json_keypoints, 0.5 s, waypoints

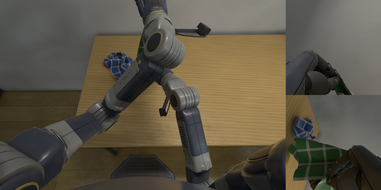R 501 -68 1008, 80 -26 -54, 40 90 17, 0, tips 15 39 125, 22 48 125, 3 48 126, -13 47 121, -28 49 110. L 565 -34 1232, 79 7 -61, -60 -12 -79, 0, tips 19 -49 123, 22 -57 128, 5 -41 121, -12 -47 121, -27 -48 109. Base. Head 0 60. Camera 100 -1 1480, 50 0 -87, 0 -100 0
{"right": {"points": [405.0, -37.1, 1073.5, 496.8, -76.7, 1006.5, 504.9, -58.8, 1009.9], "thumb": [14.6, 39.3, 124.7], "index": [21.9, 48.2, 124.9], "middle": [2.9, 48.2, 125.7], "ring": [-12.6, 47.5, 121.5], "little": [-27.6, 49.2, 109.7]}, "left": {"points": [469.8, -42.2, 1305.0, 558.6, -34.8, 1224.0, 570.6, -32.4, 1239.8], "thumb": [18.8, -49.2, 123.0], "index": [22.0, -57.5, 127.6], "middle": [5.3, -40.9, 121.4], "ring": [-12.5, -46.7, 121.4], "little": [-27.2, -48.5, 109.1]}, "base": [0.0, 0.0, 0.000], "head": [0.000, 1.050]}

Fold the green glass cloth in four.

{"right": {"points": [386.9, -97.3, 1081.1, 486.0, -115.4, 1015.2, 492.1, -97.8, 1022.6], "thumb": [20.2, 79.4, 101.7], "index": [17.7, 26.8, 113.0], "middle": [5.4, 36.1, 118.6], "ring": [-12.5, 46.7, 121.1], "little": [-27.5, 49.1, 109.7]}, "left": {"points": [467.4, -36.5, 1306.8, 556.3, -34.4, 1225.5, 568.4, -32.7, 1241.3], "thumb": [20.2, -81.1, 103.2], "index": [18.3, -29.0, 114.1], "middle": [4.8, -37.6, 119.2], "ring": [-12.4, -47.0, 121.3], "little": [-27.1, -49.2, 109.1]}, "head": [-0.001, 1.051]}
